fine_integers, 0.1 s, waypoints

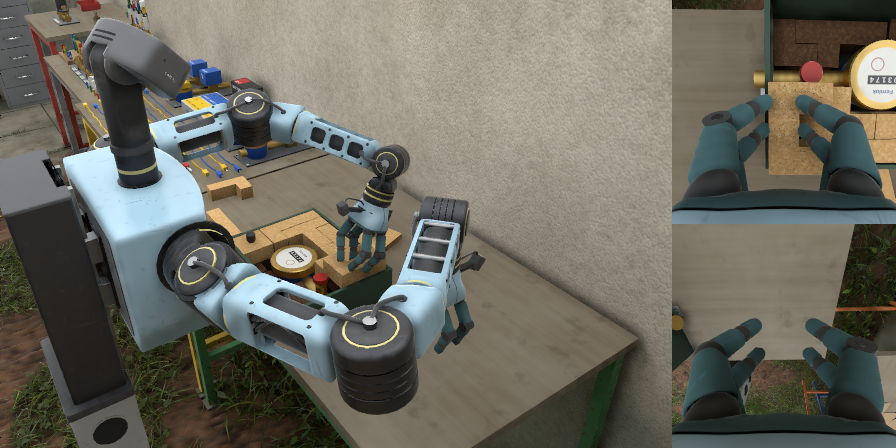R 402 -329 958, 0 0 -100, -1 -100 0, 44, tips 19 -31 131, 19 30 131, -19 30 131, -19 -31 131. L 433 -40 923, -42 0 -91, 0 100 0, 22, tips 19 19 131, 19 -19 131, -19 -23 132, -19 23 132. Base. Camera -143 -898 1660, 45 72 -53, 84 -55 -3
40168,-32947,95802,-31413,134,28,4446,1881,-3062,13134,1857,3004,13075,-1857,3008,13058,-1857,-3052,13119,43317,-3968,92284,29,-27072,-18,2235,1856,1935,13075,1857,-1920,13082,-1857,-2312,13182,-1857,2304,13180,0,0,0

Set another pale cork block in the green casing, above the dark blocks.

40174,-32948,95797,-31410,-4,40,4457,1880,-3058,13138,1857,2968,13081,-1857,2865,13070,-1857,-2991,13026,43427,-3880,90722,-85,-27076,-78,2256,1856,1933,13078,1857,-1913,13087,-1857,1634,11131,-1857,-1685,11175,-16,-43,-1
